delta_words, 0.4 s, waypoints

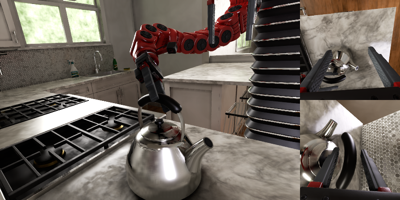R 13 120 370, 16 56 -82, -46 -69 -56, 48. L 209 -8 469, 0 100 0, 77 0 -63, 80. Camera 326, -3 29 96, 100 9 0

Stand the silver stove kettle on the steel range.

R near 1 tipaway 0 close 40 L right 0 tipaway 0
